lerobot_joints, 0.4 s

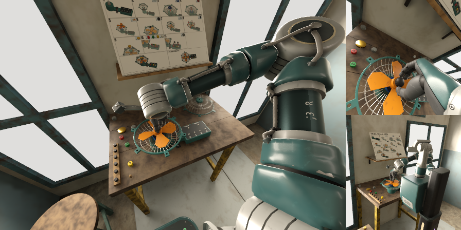R joints 126 39 -118 130 75 -79 106, 412 -88 141, 0 0 -100, 96 -29 0, 29, tips 16 23 124, 24 67 125, 6 66 125, -10 42 56, -22 42 51. Torso joints 562. Base. Head -21 43. Camera 69 -32 498, 71 -26 -66, -36 -93 -2
{"j1.pos": 125.8, "j2.pos": 39.2, "j3.pos": -117.9, "j4.pos": 129.7, "j5.pos": 74.5, "j6.pos": -78.8, "j7.pos": 106.3, "grip.pos": 30, "thumb_x.pos": 16.0, "thumb_y.pos": 22.6, "thumb_z.pos": 123.9, "index_x.pos": 23.9, "index_y.pos": 66.6, "index_z.pos": 124.9, "middle_x.pos": 6.1, "middle_y.pos": 66.5, "middle_z.pos": 124.8, "ring_x.pos": -9.8, "ring_y.pos": 41.6, "ring_z.pos": 56.2, "little_x.pos": -21.9, "little_y.pos": 41.8, "little_z.pos": 50.7, "t1.pos": 561.8, "forward.pos": 0.0, "left.pos": 0.0, "turn_left.pos": 0.0, "pan.pos": -20.8, "tilt.pos": 43.5}

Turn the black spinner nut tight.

{"j1.pos": 123.0, "j2.pos": 54.6, "j3.pos": -117.2, "j4.pos": 128.3, "j5.pos": 81.0, "j6.pos": -52.4, "j7.pos": 47.4, "grip.pos": 32, "thumb_x.pos": 15.4, "thumb_y.pos": 23.3, "thumb_z.pos": 123.5, "index_x.pos": 23.9, "index_y.pos": 68.9, "index_z.pos": 124.9, "middle_x.pos": 6.1, "middle_y.pos": 69.7, "middle_z.pos": 124.8, "ring_x.pos": -9.9, "ring_y.pos": 40.6, "ring_z.pos": 62.2, "little_x.pos": -20.9, "little_y.pos": 39.8, "little_z.pos": 55.7, "t1.pos": 562.2, "forward.pos": 0.0, "left.pos": 0.1, "turn_left.pos": 0.0, "pan.pos": -20.8, "tilt.pos": 43.5}
